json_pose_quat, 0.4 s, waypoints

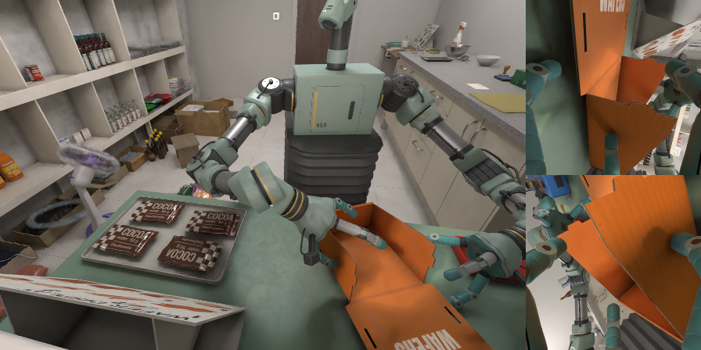R 553 -37 121, -1 81 -58, -70 -43 -58, 116, tips 0 -63 146, 63 36 144, -54 31 147. L 599 124 69, 20 -92 -35, 56 -19 81, 122, tips 0 68 147, 59 -34 147, -60 -39 146. Base. Camera 910 -205 527, -82 -5 -56, -4 100 -3
{"right": {"position": [0.553, -0.037, 0.121], "rotation": [0.420, -0.825, 0.332, 0.178], "gripper": 0.116, "thumb": [0.000, -0.063, 0.146], "index": [0.063, 0.036, 0.144], "middle": [-0.054, 0.031, 0.147]}, "left": {"position": [0.599, 0.124, 0.069], "rotation": [0.564, 0.765, 0.299, -0.089], "gripper": 0.122, "thumb": [0.000, 0.068, 0.147], "index": [0.059, -0.034, 0.147], "middle": [-0.060, -0.039, 0.146]}, "base": [0.000, 0.000, 0.000]}

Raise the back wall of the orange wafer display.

{"right": {"position": [0.552, -0.033, 0.116], "rotation": [0.425, -0.823, 0.329, 0.183], "gripper": 0.099, "index": [0.044, 0.026, 0.147], "middle": [-0.055, 0.032, 0.147]}, "left": {"position": [0.602, 0.108, 0.074], "rotation": [0.583, 0.785, 0.187, -0.092], "gripper": 0.108, "thumb": [0.000, 0.068, 0.146], "index": [0.059, -0.034, 0.146], "middle": [-0.057, -0.028, 0.148]}}
